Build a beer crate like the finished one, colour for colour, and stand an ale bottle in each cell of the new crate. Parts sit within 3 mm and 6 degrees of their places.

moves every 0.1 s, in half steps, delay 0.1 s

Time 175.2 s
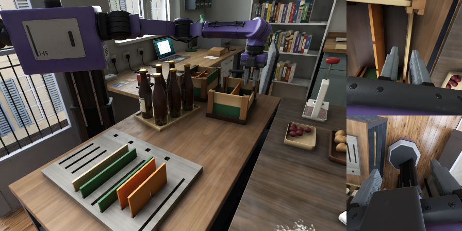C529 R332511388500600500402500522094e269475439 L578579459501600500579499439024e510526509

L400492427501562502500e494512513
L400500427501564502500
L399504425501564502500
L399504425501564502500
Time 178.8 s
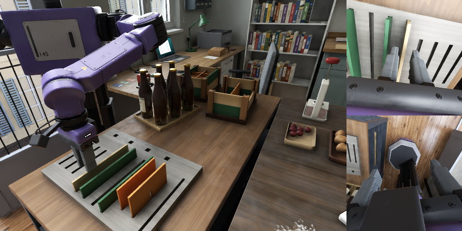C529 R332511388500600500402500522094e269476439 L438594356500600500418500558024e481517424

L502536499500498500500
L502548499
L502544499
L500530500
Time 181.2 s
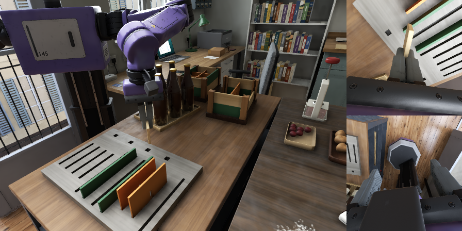C529 R332511388500600500402500522094e269476439 L481573373500600499403500477006e505507451

L602492569500438500500
L599492571500438500500
L596490575502438499500
L592490580503438501500
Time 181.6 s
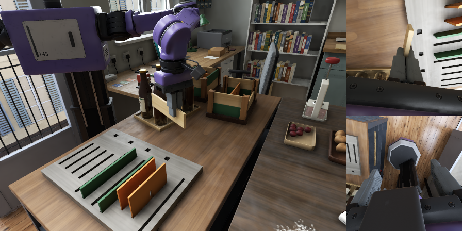C529 R332511388500600500402500522094e269476439 L500572386500600499419499441006e512510468

L590490584503438501500
L585490587502436499500
L582490590502436499500
L579490593502438499500
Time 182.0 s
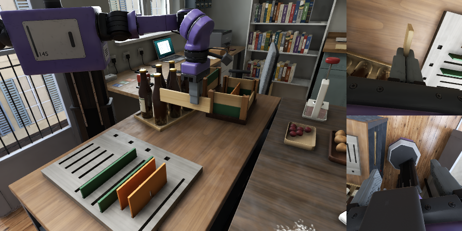C529 R332511388500600500402500522094e269476439 L517570402500600499450499414006e514516484

L577490596502438499500
L571490599502438499500
L568490601502438499500
L564490606503438501500
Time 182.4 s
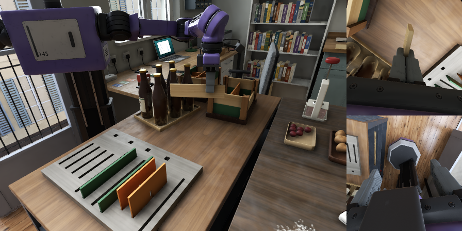C529 R332511388500600500402500522094e269476439 L530568420500600499488499401006e513525499

L560490608503438501500
L557488610502436499500
L553488611502436499500
L547488614502438499500
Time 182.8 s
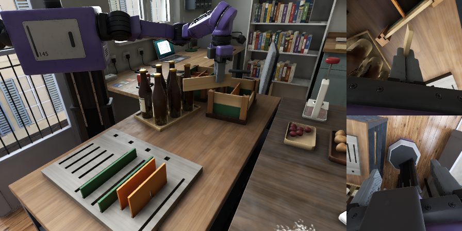C529 R332511388500600500402500522094e269476439 L541566440500600499528499404006e508532512

L543490614503438501500
L540490616501438502500
L538490617501438502500
L533498618500438500500
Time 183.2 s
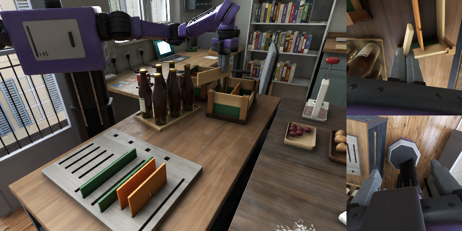C529 R332511388500600500402500522094e269476439 L549564461500600499563500423006e502533524

L528508609502442499500
L519526582502456499500
L511538549503474501500
L505536520
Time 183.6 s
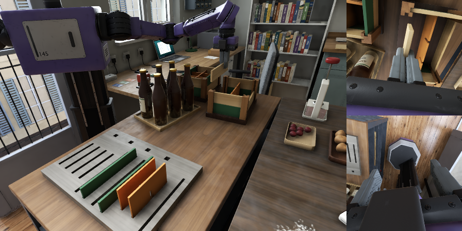C529 R332510388500600500402500522094e269476439 L554566479500600500586500448006e494533533

L503524505500496500500
hold
L498504501
hold
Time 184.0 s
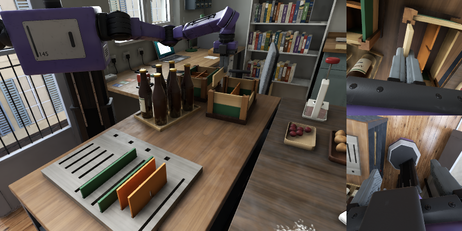C529 R332511388500600500402500522094e269476439 L555571481500600500587500451006e493536534

hold
hold
L502506499
L503514501
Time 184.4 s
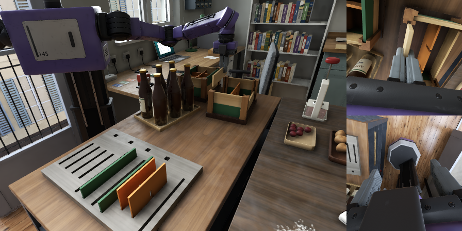C529 R332511388500600500402500522094e269476439 L554571481500600500587500451006e493536534

L503516501e498514497
L501516502e498516497
L501518502e498514497
L500522500e496514498
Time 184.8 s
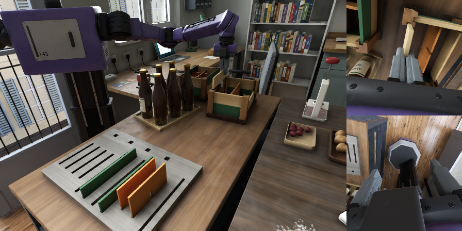C529 R332511388500600500402500522094e269476439 L555574481500600500587500451006e492538534

L499516498e496512498
L500510500
hold
hold
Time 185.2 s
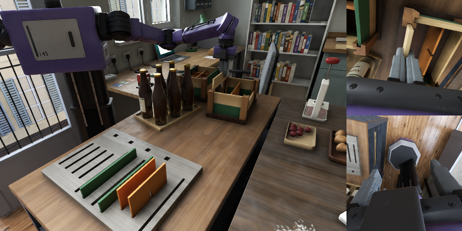C529 R332511388500600500402500522094e269476439 L555576481500600499587500451006e492540533

hold
L501490502
L501478502
L500468500
L497470499
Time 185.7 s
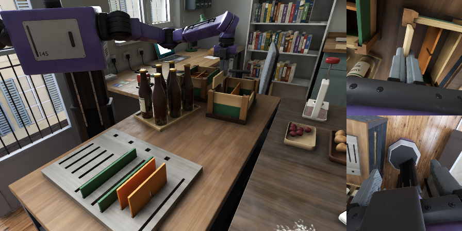C529 R332511388500600500402500522094e269476439 L555574481500600500587500451006e492539533

L497478499
L500486500
hold
hold
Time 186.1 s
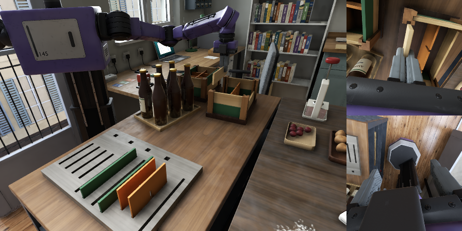C529 R332511388500600500402500522094e269476439 L555570481500600500587500451006e493536534

hold
hold
L498508501503500498500
L498518501505500497500
L498522501
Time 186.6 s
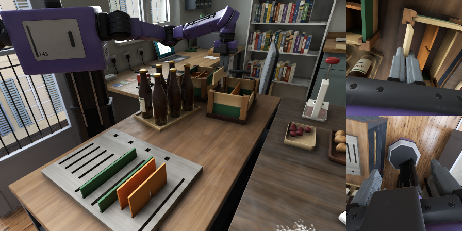C529 R332511388500600500402500522094e269476439 L555570481500600500587500451006e493536534

L500520500
L500520500
L500522500
L498516501e496516498
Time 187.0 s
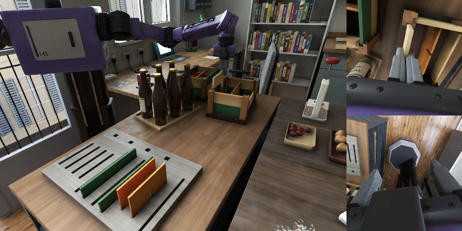C529 R332511388500600500402500522094e269476439 L555575481501600502587500451006e492538534

hold
hold
hold
L500514500
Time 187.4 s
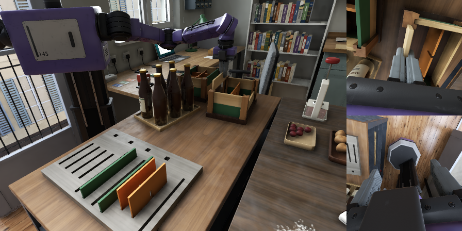C529 R332511388500600500402500522094e269476439 L555577482501600502587500451006e492540533

L500530500
L500550500
L500562500
L500568500e485544490
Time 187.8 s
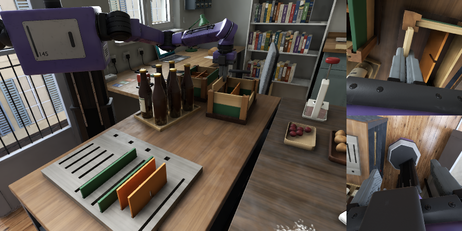C529 R332511388500600500402500522094e269476439 L555583482501600502587500451006e491542533

L500568500
L500564500
L499554498e491512501
L500536500e496498505
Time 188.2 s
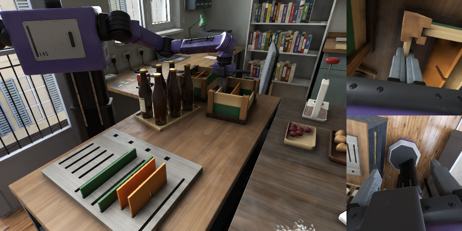C529 R332511388500600500402500522094e269476439 L555596481501600502587500451006e488549531

L500520500499500498511e500490507
L500508500
L498502501500500500500
hold
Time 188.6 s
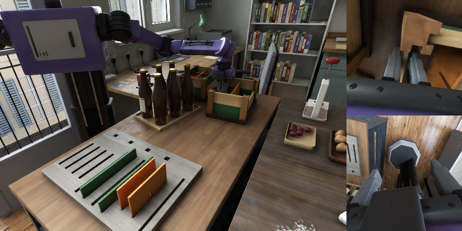C529 R332511388500600500402500522094e269476439 L555600481502600502587499451017e488549532

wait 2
L500480500
L499456498
L498424497e511468507
L493404488e516458507
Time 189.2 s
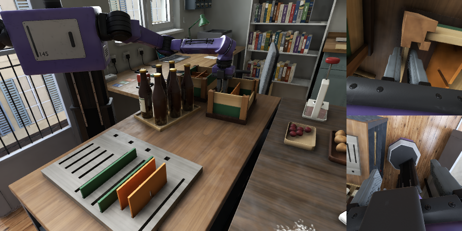C529 R332511388500600500402500522094e269476439 L555596481502600502587500451017e489547533

L477402465e521450504
L459416440500502500507e524450497
L446444418e526458489
L439468406e530466480
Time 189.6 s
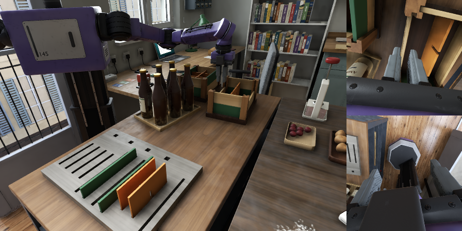C529 R332511388500600500402500522094e269476439 L551579476502600502587499451023e492538534

L433488400499502503500e534472470
L432498399499504503500e535478465
L432502399e537482457
L432502399
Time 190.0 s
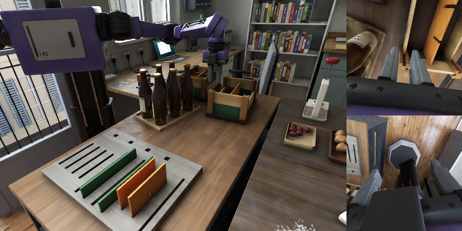C529 R332511388500600500402500522094e269476439 L539575458502600502586500449024e498532529

L431502397498502501500
L431502397
L432502399498504501500
L435500399
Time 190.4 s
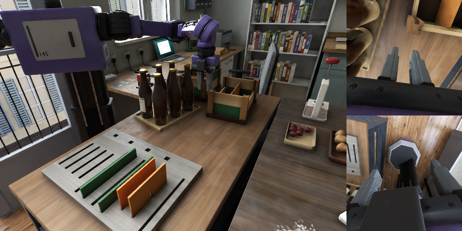C529 R332511388500600500402500522094e269476439 L526575438501600502586500448024e506528519

L434502397
L434502397498502501500
L434502397
L432500399498502501500
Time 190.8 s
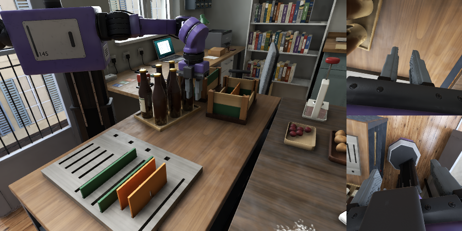C529 R332511388500600500402500522094e269476439 L514576419501600502585500447024e512523502

L434500397498502501500
L434500397498504501500
L434500397
L434500397496502500500
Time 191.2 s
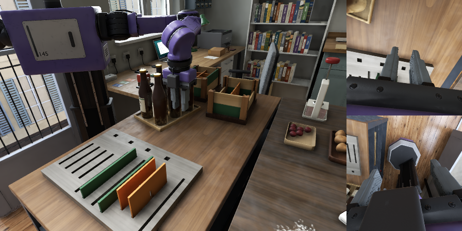C529 R332511388500600500402500522094e269476439 L501576400501600502584501445024e514517482

L434500397496502500500
L434500397
L433502396498504501500
L434506397e450496393
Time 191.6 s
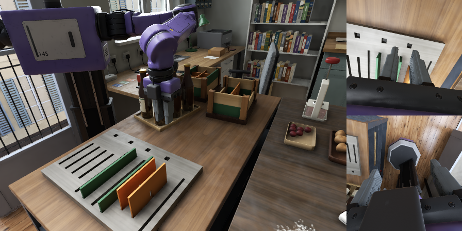C529 R332511388500600500402500522094e269476439 L488577381500600501583500444024e510512461

L436518401
L443532408497502499500
L459540431
L478542460
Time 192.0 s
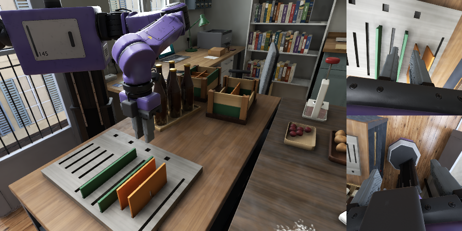C529 R332511388500600500402500522094e269476439 L476580363500600502582501443024e500511442

L492528484
hold
L502502499
L502500499498500501500
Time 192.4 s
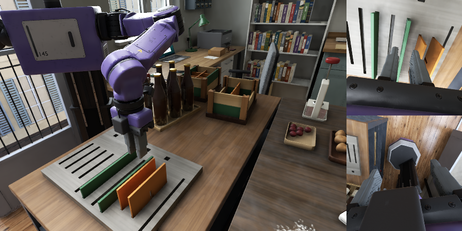C529 R332511388500600500402500522094e269476439 L473586358500600501582500443024e495514436

hold
hold
L501520502
L501542502
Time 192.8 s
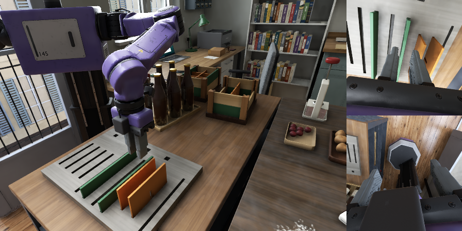C529 R332511388500600500402500522094e269476439 L473586358500600500582500443024e496514437

L501560502
L502564499e495530491
L502562499499502498500e492530491
L500554500e494528494
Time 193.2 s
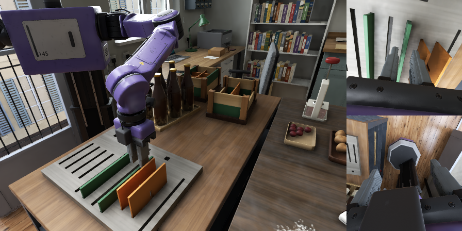C529 R332511388500600500402500522094e269476439 L473595358500600500582500443024e495517435

L500534500
L501518502
hold
hold
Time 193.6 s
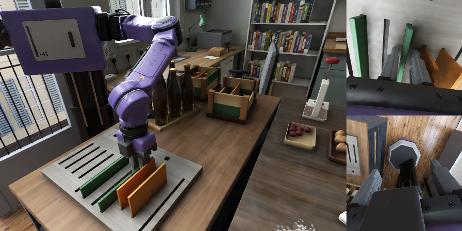C529 R332511388500600500402500522094e269476439 L473603358501600500581499442024e494521435

hold
L500498500500500500476
hold
hold
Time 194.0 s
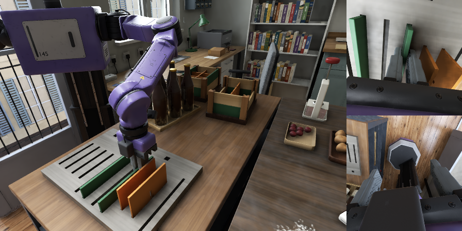C529 R332511388500600500402500522094e269476439 L473603358501600500581499442007e494521435

L500500500
L500488500
L500468500
L500436500
L502404503
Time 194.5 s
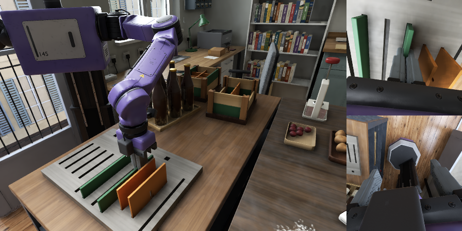C529 R332511388500600500402500522094e269476439 L473601358500600500581499442006e494520435

L514390515e522458524
L534394533e535462547
L559420556503498501500e546476565
L578450575e553490580
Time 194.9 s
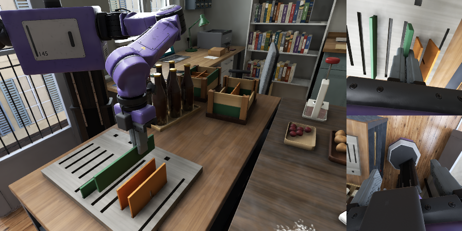C529 R331511388500600500402500522094e269475439 L476582360501600499581499442006e498512440

L589474586503496501500
L594486590
L594488590
L593488589500498500500
